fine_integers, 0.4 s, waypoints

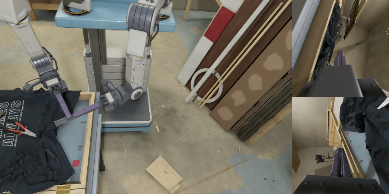R 764 -176 91, 81 47 -34, -29 -17 -94, 0. L 758 -147 89, 50 -87 0, 30 17 94, 0. Camera 1173 7 702, -63 13 -77, 9 99 10
76440,-17594,9143,-17153,9908,-6945,8,75846,-14704,8935,14258,6687,1331,0

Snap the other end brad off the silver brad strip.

76410,-17593,9094,-17185,9900,-6949,0,76026,-14633,9364,14236,6678,1345,3
